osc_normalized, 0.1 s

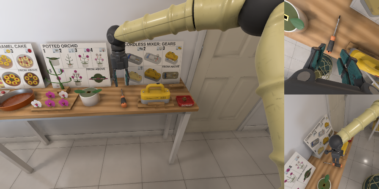R 694 216 159, 0 1 -100, 37 -93 -1, 47. Camera 135 13 516, 78 12 -61, 16 -99 0

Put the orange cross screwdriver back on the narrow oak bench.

[-0.001, 0.005, 0.006, 0.000, 0.000, 0.000, 0.16]
